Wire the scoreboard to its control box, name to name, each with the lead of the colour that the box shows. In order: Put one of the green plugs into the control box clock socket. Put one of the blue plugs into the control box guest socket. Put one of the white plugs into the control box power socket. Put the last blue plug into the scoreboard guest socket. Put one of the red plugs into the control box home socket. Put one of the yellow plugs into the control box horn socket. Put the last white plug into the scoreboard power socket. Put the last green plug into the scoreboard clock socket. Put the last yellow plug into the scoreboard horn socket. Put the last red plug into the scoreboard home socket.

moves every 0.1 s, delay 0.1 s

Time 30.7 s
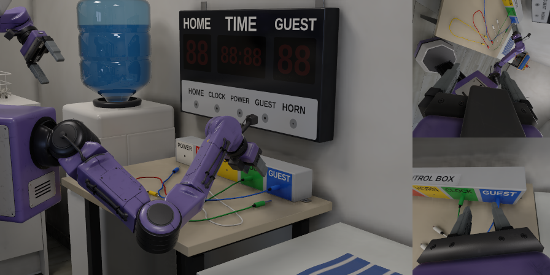C512 R531604626542565564584500445046e473607525 L379540677558571460561430462094e292510636

R459498514500475500500
R459498514500475500500
R459498514500475501500
R459498513500475501500
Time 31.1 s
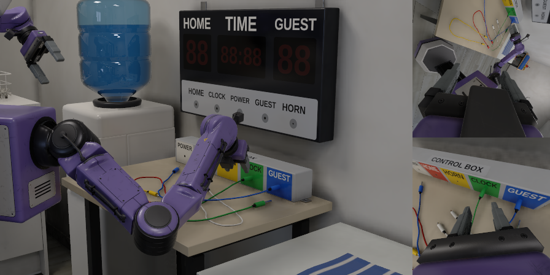C512 R517604630521565573596500473046e472607524 L379540677558571460561430462094e292510636

R459498513501475500500
R459499512501475500500
R459498512500475500500
R459498512500475501500
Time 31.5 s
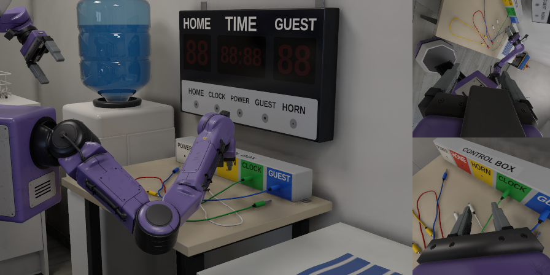C512 R504603634501564577600500499046e473607524 L379540677558571460561430462094e292510636

R460501512500475500500
R462505511500475500500
R465510509500476500500
R470514508500478501500
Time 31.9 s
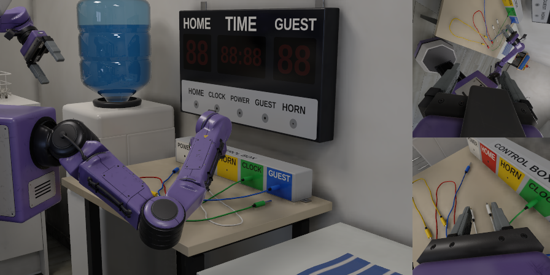C512 R492604638480565574597500526046e476604526 L379540677558571460561430462094e292510636

R477515506500482501500
R484513505500487500500
R490508503500492500500
R495504501
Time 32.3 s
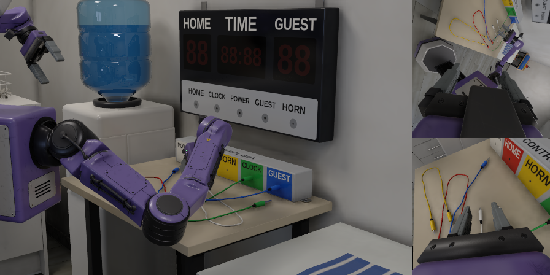C512 R486608639468565569591500542046e477603527 L379540677558571460561430462094e292510636

hold
hold
hold
R499504500500501500484e496507500
R498510500500503500500e493510498
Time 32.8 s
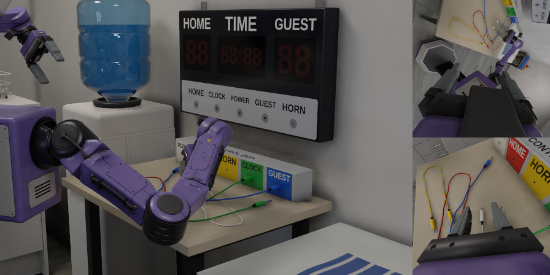C512 R485609639467565569590500543046e477604527 L379540677558571460561430462094e292510636

R496519500501506500500e487514494
R495526500501508500500
R495529500500507500500
R496527500500505500500
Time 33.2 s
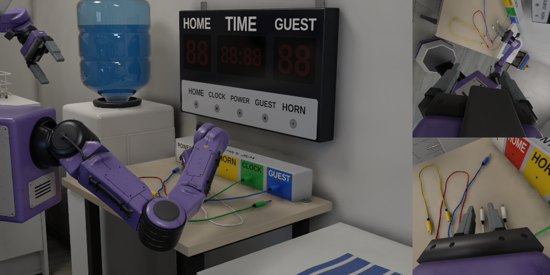C512 R484615639471564571593500538030e473608525 L379540677558571460561430462094e292511636

R498522500
R499515500500502500500
R499509500
hold
